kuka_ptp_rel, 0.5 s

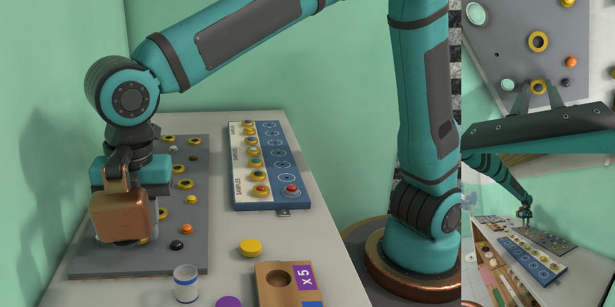R joints -38 14 98 0 68 -63, 628 438 37, 0 0 -100, -98 -18 0, 32. Camera 401 948 414, 14 -90 -42, -99 -15 -2

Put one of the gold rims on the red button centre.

PTP_REL {A1 0.11, A2 -8.63, A3 8.57, A4 0.00, A5 0.07, A6 -0.11}
GRIP(0.0)
